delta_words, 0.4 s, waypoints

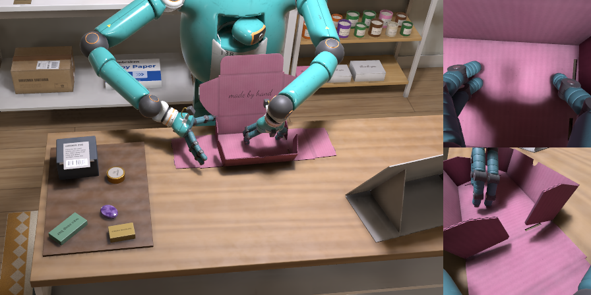R 39 1324 1510, 90 39 -22, -25 3 -97, 126, tips 0 -103 125, 12 102 129, -12 102 129. L 199 1351 1564, -13 89 43, 98 5 18, 88, tips 0 54 145, 12 -52 146, -12 -52 147. Base. Camera 1373, 3 67 74, 100 -5 0

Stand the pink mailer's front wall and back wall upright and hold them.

R right 1 down 1 near 4 tipaway 1 tipright 1t500501501i500501499m500501500 L down 16 away 2 tipleft 1 close 1t500498501i500499501m500498501 B500500500
